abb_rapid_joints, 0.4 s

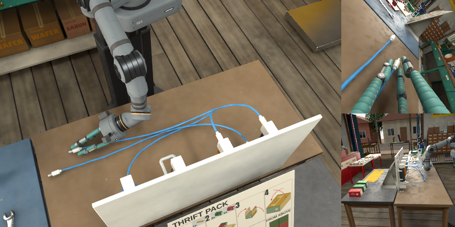R joints 78 -75 101 77 121 -77 110, 347 -434 24, -20 -88 -42, -9 -41 91, 32. Torso joints 915. Base. Camera 987 -415 1201, -42 28 -86, 53 85 1
MoveAbsJ [78.2,-74.7,101.5,77.3,121.5,-76.8,110.3], vmax, fine, tool0;
g_MoveTo 31.7;
Set_torso [915.3];
Set_base [0.0,0.0,0.0];

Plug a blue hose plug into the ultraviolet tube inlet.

MoveAbsJ [78.3,-74.8,101.6,77.3,121.3,-76.5,110.5], vmax, fine, tool0;
g_MoveTo 0.0;
Set_base [0.1,0.0,0.0];
